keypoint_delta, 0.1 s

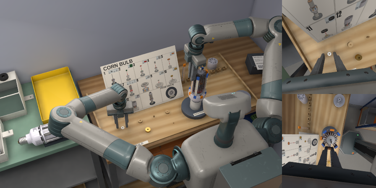R 221 1184 1132, 0 100 0, 37 0 -93, 13. L -132 1431 1025, 0 100 0, 99 0 11, 37. Base. Camera 1468, -2 76 65, 100 2 0

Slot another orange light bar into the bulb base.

R500500500495499515506499487 L500500500500500500500500500 B500500500
